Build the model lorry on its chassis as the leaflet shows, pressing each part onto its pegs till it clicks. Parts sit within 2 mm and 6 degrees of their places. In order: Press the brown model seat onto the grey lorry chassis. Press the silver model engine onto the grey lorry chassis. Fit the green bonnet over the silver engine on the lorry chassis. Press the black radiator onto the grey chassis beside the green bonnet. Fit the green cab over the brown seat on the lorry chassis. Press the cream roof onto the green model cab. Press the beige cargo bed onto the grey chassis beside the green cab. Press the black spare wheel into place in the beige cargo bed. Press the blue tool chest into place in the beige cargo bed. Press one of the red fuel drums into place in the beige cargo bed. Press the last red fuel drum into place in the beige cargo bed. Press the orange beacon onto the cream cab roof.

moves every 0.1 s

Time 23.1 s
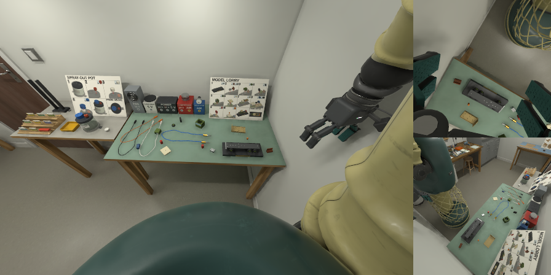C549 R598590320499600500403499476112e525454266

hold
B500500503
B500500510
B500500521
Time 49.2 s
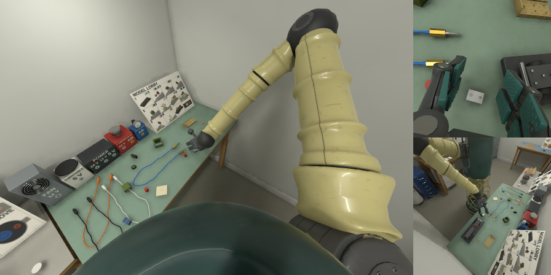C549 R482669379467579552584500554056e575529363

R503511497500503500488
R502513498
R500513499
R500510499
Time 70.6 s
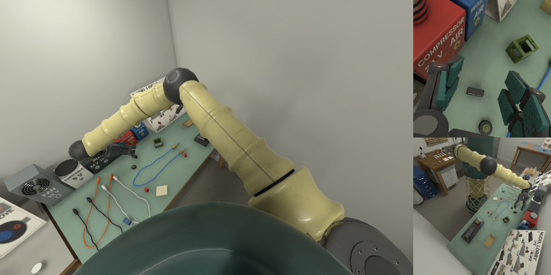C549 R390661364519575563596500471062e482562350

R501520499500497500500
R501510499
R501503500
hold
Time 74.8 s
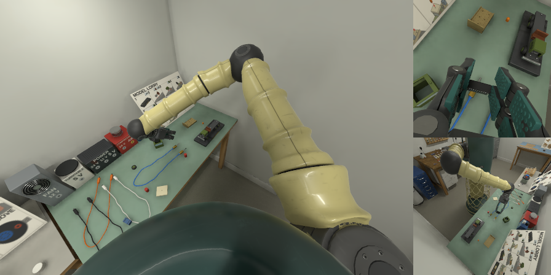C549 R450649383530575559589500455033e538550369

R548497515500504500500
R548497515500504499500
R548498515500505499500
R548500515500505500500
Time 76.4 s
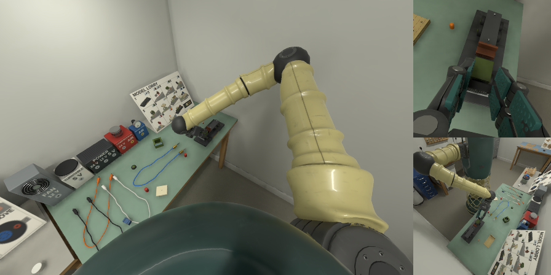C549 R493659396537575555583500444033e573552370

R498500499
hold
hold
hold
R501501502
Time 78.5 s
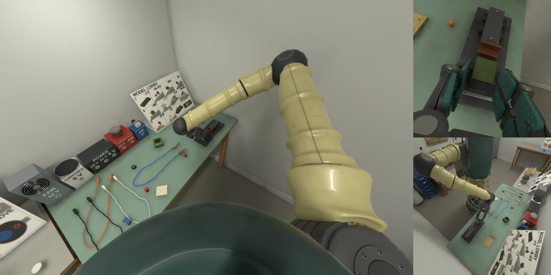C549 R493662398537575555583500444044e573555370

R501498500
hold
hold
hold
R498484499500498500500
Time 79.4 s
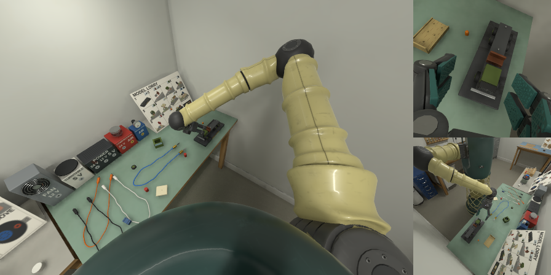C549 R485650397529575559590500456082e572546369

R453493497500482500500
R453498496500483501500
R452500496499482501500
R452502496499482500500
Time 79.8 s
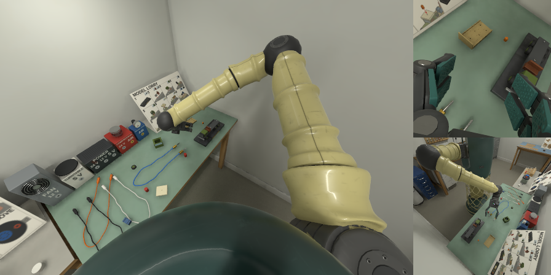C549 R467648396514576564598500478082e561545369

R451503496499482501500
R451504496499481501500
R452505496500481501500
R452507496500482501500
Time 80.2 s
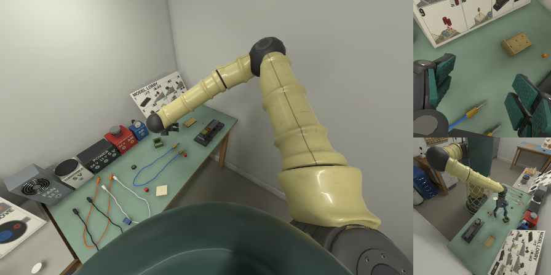C549 R443650394494576564600499509082e550546370

R453510495499482500500
R455515496499482500500
R460519496499483501500
R473524497499486501500
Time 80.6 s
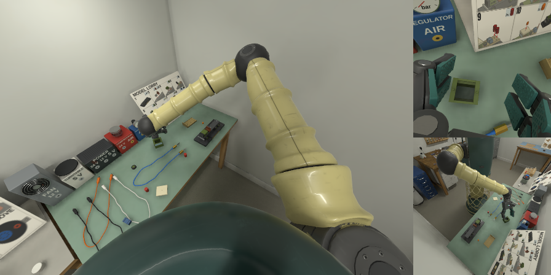C549 R424656392479577560594499535082e539551370

R487525498500490501500
R495515499500495501500
R499506499
hold
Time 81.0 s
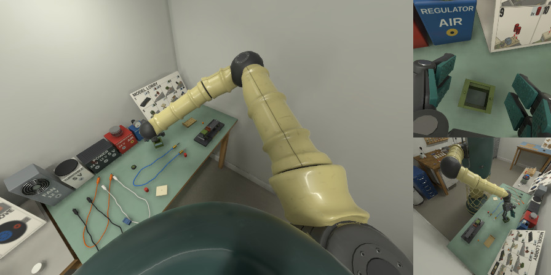C549 R420663392473577558590500543082e537556371

hold
hold
R501500500
R502499500
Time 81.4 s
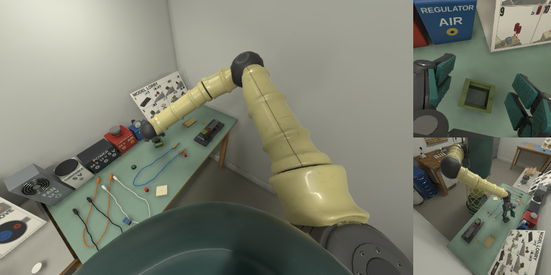C549 R420663392473577557590500543082e538556371

hold
hold
hold
R501506500500499500488
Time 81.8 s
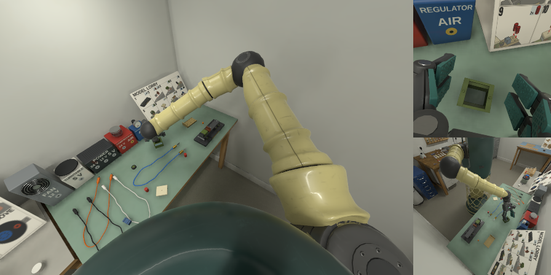C549 R421662392473577557590500543082e538556371

R502512500
R501517500
R500520500
R500522500
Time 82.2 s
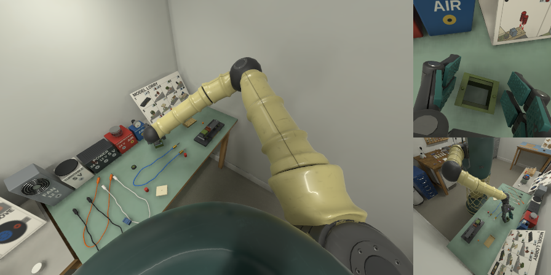C549 R421671392472577557590500544070e538561372

R500520500
R500514500
R500508499
hold
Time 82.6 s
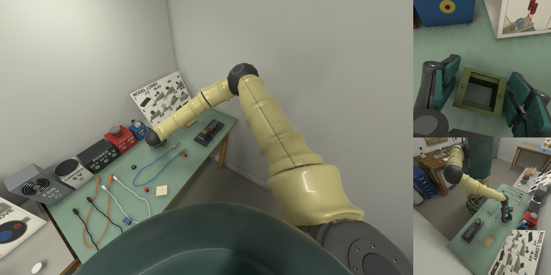C549 R421676392472577557590500544070e536566372

hold
R500500500500500500477
hold
hold
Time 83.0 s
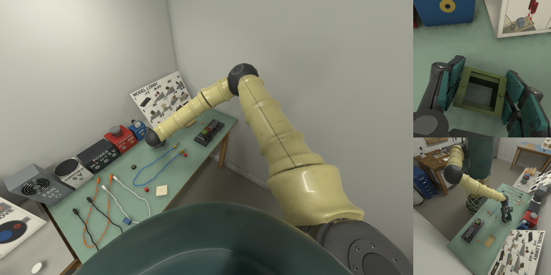C549 R421676392472577557590500544053e536566372

hold
hold
hold
R503483501500504500500
R508466502500509500490
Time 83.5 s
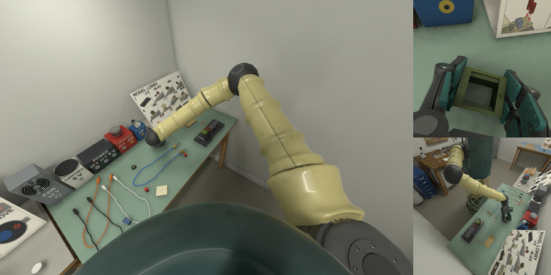C549 R422674392473577558591500542053e537564372

R519459505500513500500
R531462509500517500500
R540469512500518500500
R545475513500518499500
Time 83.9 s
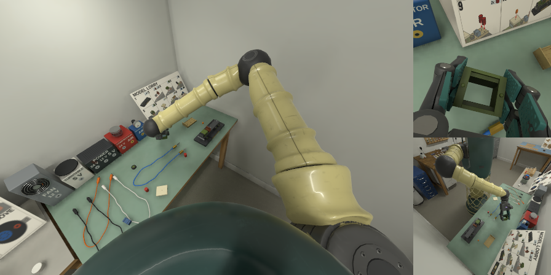C549 R434658396486577562598501520053e545554371

R548481513500518499500
R550484514500518499500
R551488514500518499500
R551490514500518499500
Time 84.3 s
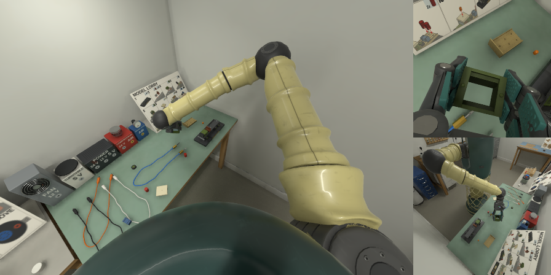C549 R455651401503577563600501494053e558549370

R553491514501518499500
R553493514500518499500
R553495514500518499500
R552498514500518500500
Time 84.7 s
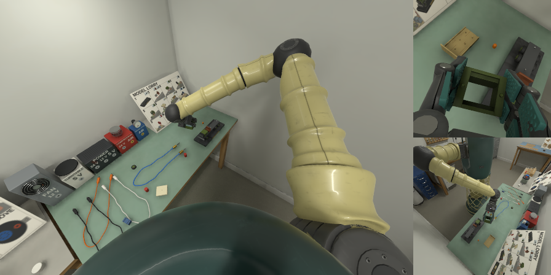C549 R479648408520577560595500468053e572547369

R550503513500518500500
R547509512500517499500
R533517508500513499500
R517522504500509499500
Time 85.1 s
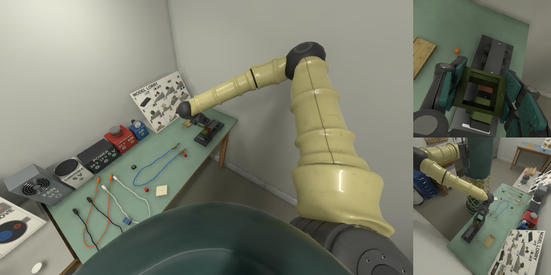C549 R497652413533578554585500447053e582549368

R506515501
hold
hold
hold
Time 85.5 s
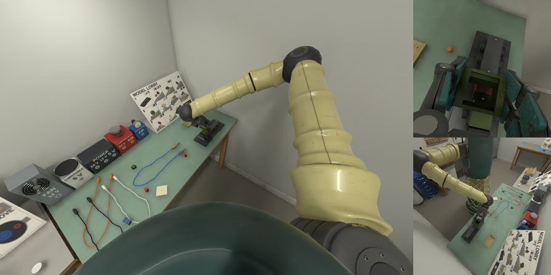C549 R499656413536577552583500444053e581552368

hold
R499500500
R498499500
R498499500
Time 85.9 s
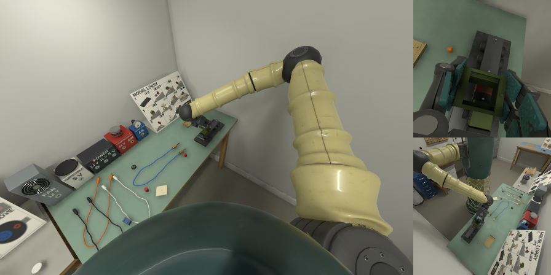C549 R499656413536577552583500444053e581552368

hold
hold
hold
R506500501
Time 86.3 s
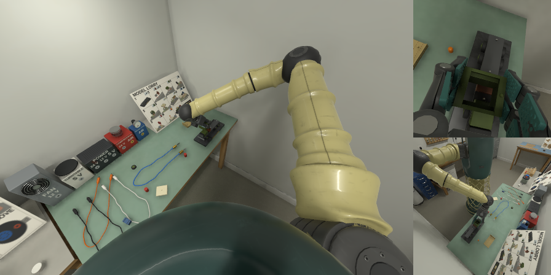C549 R499656413536577552583500444053e581552368

R512500502
R514501502
R512503501
R507508501
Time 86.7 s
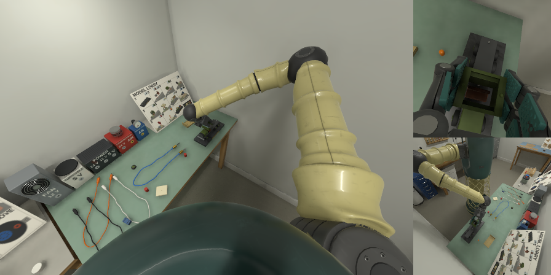C549 R505657414536577552583500444053e585552367

R502511500
R500511500
R500509500
R500507499
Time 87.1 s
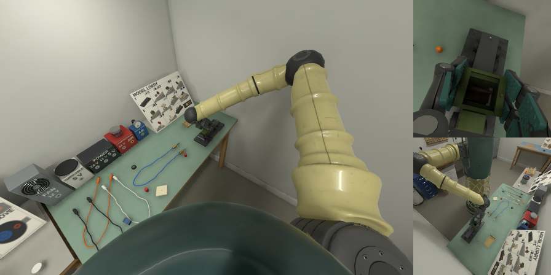C549 R505662414536577552583500444053e585554368

R499505498
R499503498
R499502499
R499502500
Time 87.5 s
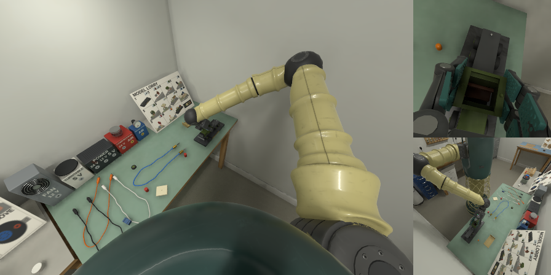C549 R505663414536577552583500444053e584555368

R499503500
R499504500
R499506500
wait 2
R499501500500500501500
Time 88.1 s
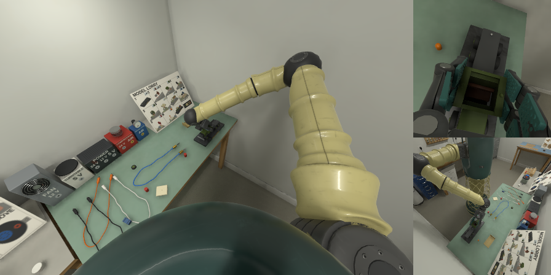C549 R504664414536577552583499444053e584556369

R499497500
R499496500
hold
R500499499
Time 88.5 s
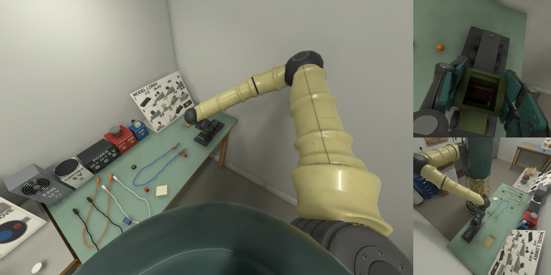C549 R504662414536577552583500444053e585555368

R501500499
hold
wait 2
R500500500
R501501500
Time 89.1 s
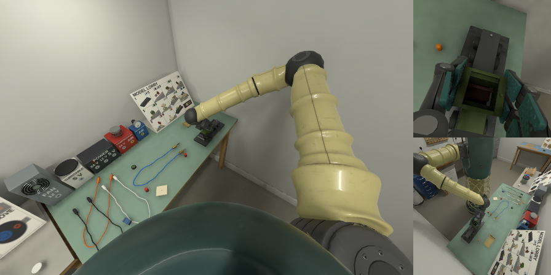C549 R505663414536577552583500444053e585555368

hold
R500502500
R499503500
R499504500
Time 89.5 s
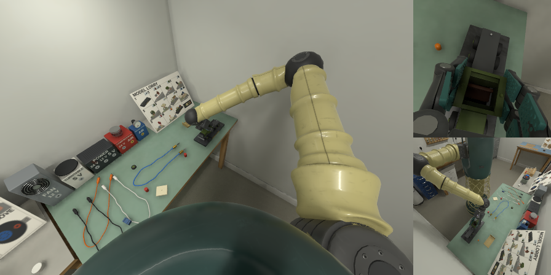C549 R505664414536577552583500444053e585555368

R499504500
hold
hold
R499501500500500500514
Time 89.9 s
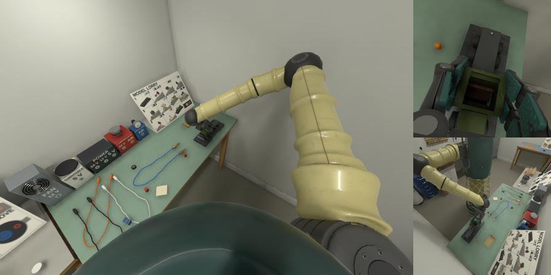C549 R505664414535577552583500444053e585556369

R499500500500500500511
hold
hold
hold
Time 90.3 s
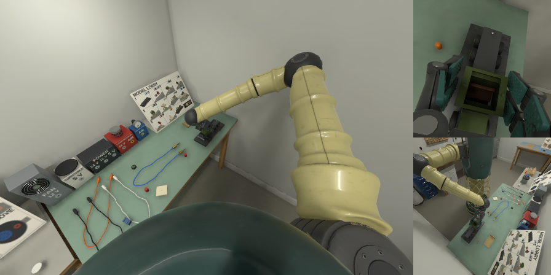C549 R505664414535577552583500444064e585556368

R501500500
R501500500
hold
hold
R500483499
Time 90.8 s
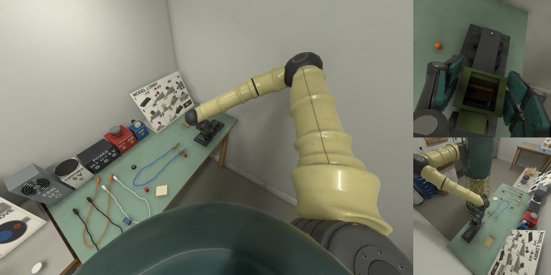C549 R505664414535577552583500444064e585556368

R499466499e508484495
R495457493500498500500
R489458486499496500520
R481471473499493500500
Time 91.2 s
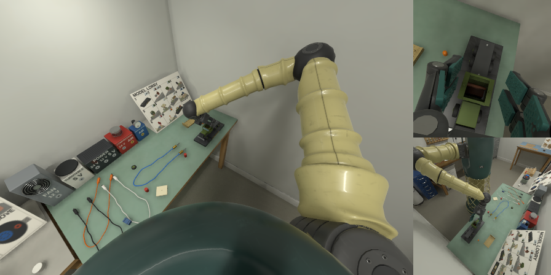C549 R503648411533578553584500446069e588547366

R475485462499492500500
R473494457500491500500
R472498456500491500500
R472501456499491500500
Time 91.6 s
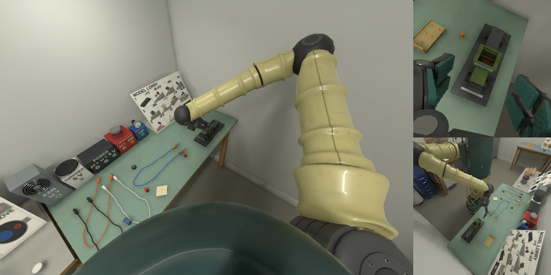C549 R493644395527578557590501457084e582543366

R471502455499491500500
R471503455499491500500
R471504455499491500500
R471505456498491500500
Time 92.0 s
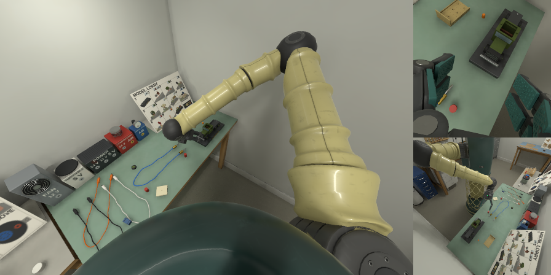C549 R479645373518578560596500471084e570542368

R471505456499490500500e466506504
R471506456499490500500
R471506456499491500500
R471507457499491500500
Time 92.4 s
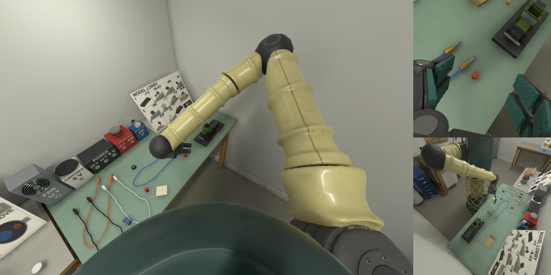C549 R468647356510579560599500484084e553544369

R472509456499490500500
R472511456499490501500
R473513457499491501500
R473516458499491500500
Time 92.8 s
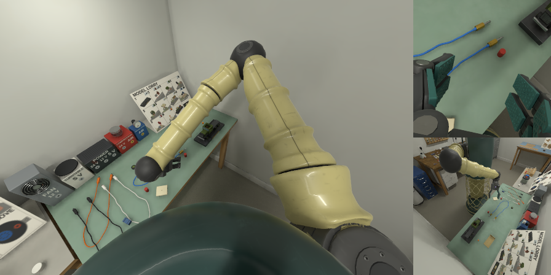C549 R454652334500580560600500500084e533549369

R473519460499491500500
R476525462499491500500
R480530468499491500500
R488532480499492500500
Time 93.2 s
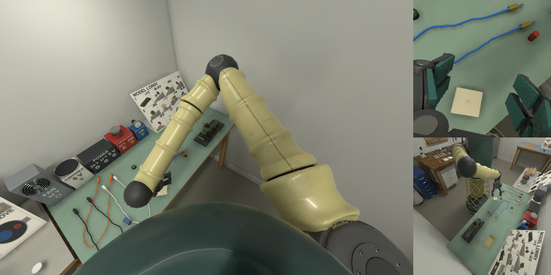C549 R444663318493580559599499513084e514558366

R494528491499495501500
R499516498
R500505499
R500500500
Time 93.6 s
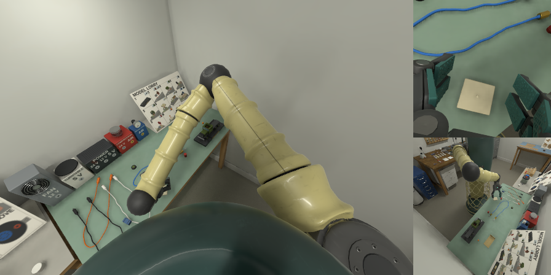C549 R442671316489581558598500518084e510564365

hold
hold
R501500500
hold
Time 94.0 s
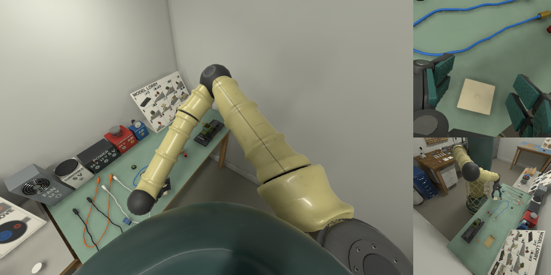C549 R442671316489581558598500518084e511564365

R501500500
hold
R501499500
hold
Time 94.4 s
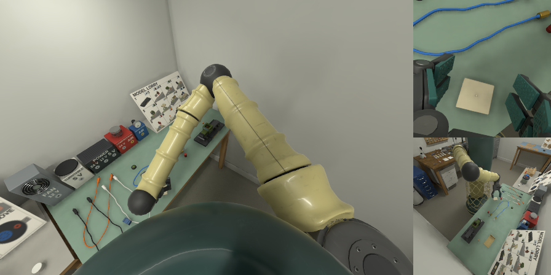C549 R443671316489581558598500518084e511564365

R500500500
R500503499500500499488
R502509498
R502513498
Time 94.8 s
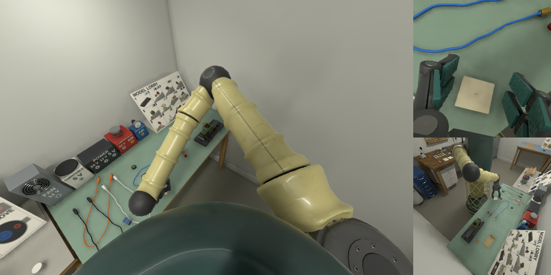C549 R443673316490581558598499518072e510565365

R501513499
R500511499
R500508499
R500505500
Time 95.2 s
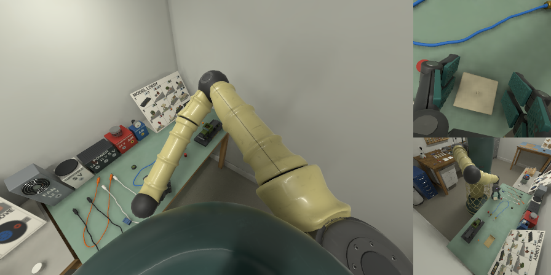C549 R443678315490581558598499518072e509569365

hold
hold
R499499500500500501476
hold
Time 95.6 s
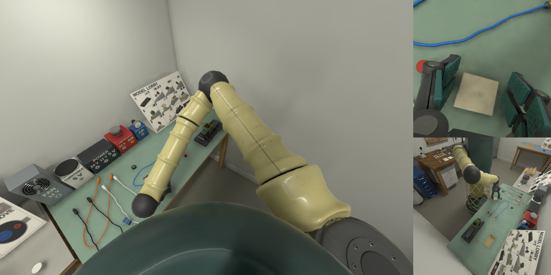C549 R443678315489581558598500518062e509569365

hold
hold
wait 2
R501500500500500500490
R501497500500501500500
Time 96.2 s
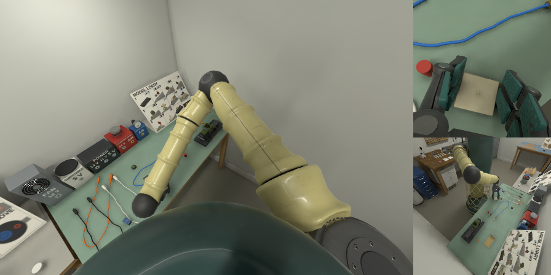C549 R443678315489581558598500518055e509569365

R502484502500503500500
R503469506500505499500
R509462514500507499500
R515462524500508500500
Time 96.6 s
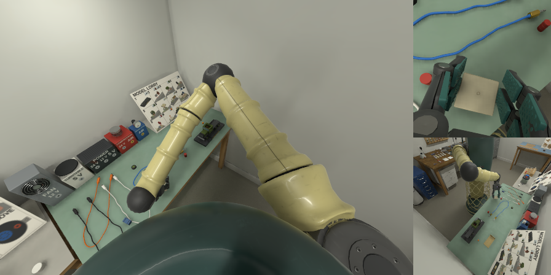C549 R445667319494581559599500511055e515562367

R520467533500509500500
R523473537500510500500
R525479539501509500500
R526482540501509499500
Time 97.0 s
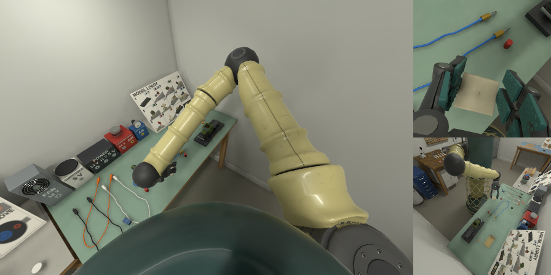C549 R455654334501581559600500497055e535552369

R526485542500510499500
R527487542500510500500
R527489543501509500500
R527490543501509500500
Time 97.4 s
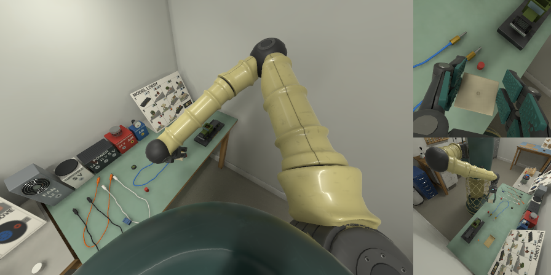C549 R467648353510581558599500483055e555546370

R527492543500509500500
R527493543500509500500
R527494543500510500500
R527494543501509499500
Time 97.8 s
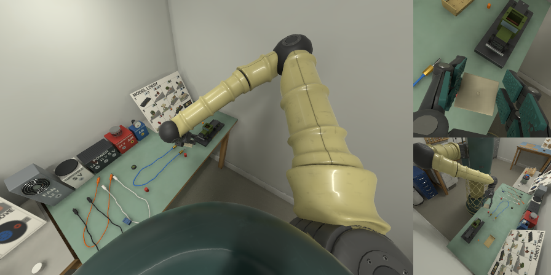C549 R479645372518581556595500469055e571544368

R527495543501509499500
R527496543500509500500
R527497544500509500500
R527499543501509500500
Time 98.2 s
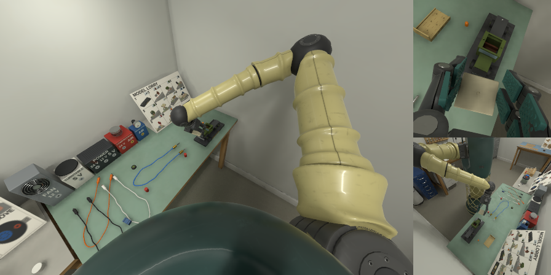C549 R491643392526581552590500456055e583544366

R526504542501509500500
R524509538501509500500
R517516527500507500500
R509520514500504500500
